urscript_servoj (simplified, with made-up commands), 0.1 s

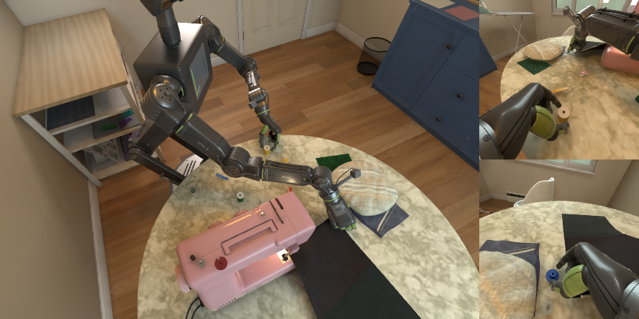R joints 49 10 -6 47 -15 -58 79, 718 -349 24, 42 18 -89, 40 -92 0, 15, tips 15 26 125, 15 68 126, 6 44 74, -10 40 66, -22 39 60. L joints 34 27 -67 117 22 -56 78, 380 -76 41, -13 -60 -79, -98 21 0, 20, tips 15 -22 124, 15 -72 125, 6 -44 74, -10 -40 66, -22 -39 60. Torso joints 358. Base. Camera 431 -734 884, -15 55 -82, 98 20 -5
right: servoj([0.8486, 0.1811, -0.1021, 0.8200, -0.2661, -1.0125, 1.3866])
right: rq_move(216)
right: set_thumb([0.015, 0.026, 0.125])
right: set_index([0.015, 0.068, 0.126])
right: set_middle([0.006, 0.044, 0.074])
right: set_ring([-0.010, 0.040, 0.066])
right: set_little([-0.022, 0.039, 0.060])
left: servoj([0.5872, 0.4735, -1.1610, 2.0342, 0.3871, -0.9695, 1.3671])
left: rq_move(201)
left: set_thumb([0.015, -0.022, 0.124])
left: set_index([0.015, -0.072, 0.125])
left: set_middle([0.006, -0.044, 0.074])
left: set_ring([-0.010, -0.040, 0.066])
left: set_little([-0.022, -0.039, 0.060])
set_torso([0.358])
set_base([0.000, 0.000, 0.0000])

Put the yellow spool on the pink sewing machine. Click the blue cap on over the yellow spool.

right: servoj([0.8654, 0.1739, -0.1069, 0.7634, -0.2808, -0.9750, 1.4061])
right: rq_move(215)
right: set_index([0.015, 0.068, 0.125])
right: set_middle([0.007, 0.044, 0.074])
right: set_little([-0.021, 0.039, 0.060])
left: servoj([0.5742, 0.4551, -1.1678, 2.0127, 0.3632, -0.9595, 1.3684])
left: rq_move(214)
left: set_thumb([0.015, -0.026, 0.124])
left: set_index([0.015, -0.068, 0.125])
left: set_ring([-0.010, -0.040, 0.067])
left: set_little([-0.021, -0.039, 0.060])
set_base([0.000, 0.000, 0.0002])
